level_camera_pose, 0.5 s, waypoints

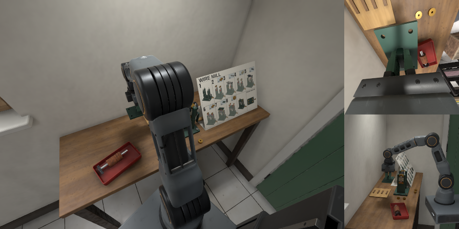R -153 483 519, 0 100 0, 45 0 -89, 14. Base. Head -45 46. Camera 1443, 0 72 70, 100 0 0
R462621380500600500545500411014 B500500500 E500500

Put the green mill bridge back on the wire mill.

R496602383500600500545500411000
